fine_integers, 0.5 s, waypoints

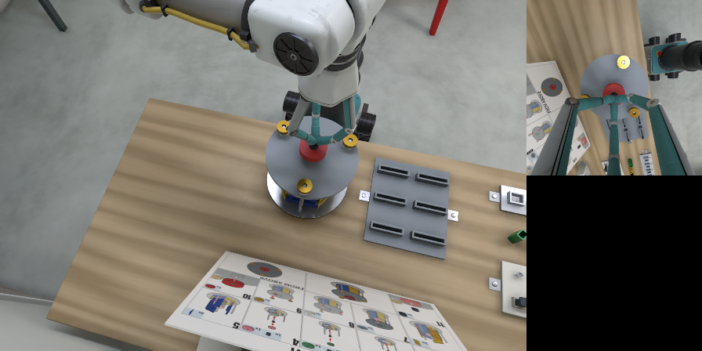R 458 36 193, 1 0 -100, -79 62 0, 0, tips 0 -5 199, 4 3 198, -6 3 199. Camera 782 75 738, -37 -17 -91, -35 94 -3
45812,3557,19279,-13710,28157,-12,0,0,-542,19916,387,269,19847,-562,282,19928

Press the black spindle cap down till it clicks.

45905,3533,21964,-13721,28186,-37,6505,0,-3871,19919,3346,1918,19918,-3284,1950,19981
